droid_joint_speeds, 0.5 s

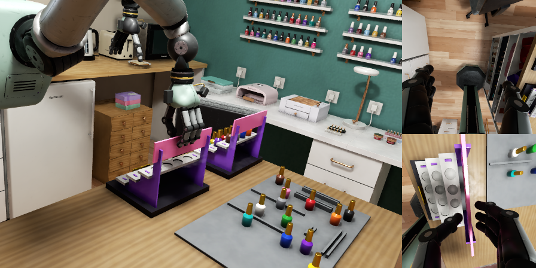R joints 25 131 -27 138 -68 21 -144, 276 -492 1056, 0 -12 -99, -4 -99 12, 23, tips 0 -21 145, 23 20 146, 0 19 146, -23 20 146. L joints 135 7 -128 77 -71 50 -116, 585 79 1158, 0 0 -100, 0 -100 0, 126, tips 0 76 145, 23 -74 147, 0 -74 147, -23 -74 147. Torso joints 731. Base. Camera -410 -1034 1397, 77 54 -34, 61 -78 14

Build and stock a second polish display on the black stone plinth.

[0.06, 0.20, 0.21, -0.11, -0.12, 0.36, -0.12, 0.81, 0.000, 0.000, 0.000, 0.000, 0.000, 0.000, 0.000, 0.000, 0.000, 0.000, 0.000, 0.000, 0.00, -0.01, 0.00, -0.01, 0.00, 0.00, 0.00, 0.00, 0.000, 0.000, 0.000, 0.000, 0.000, 0.000, 0.000, 0.000, 0.000, 0.000, 0.000, 0.000, 0.000, 0.000, 0.000, 0.000]
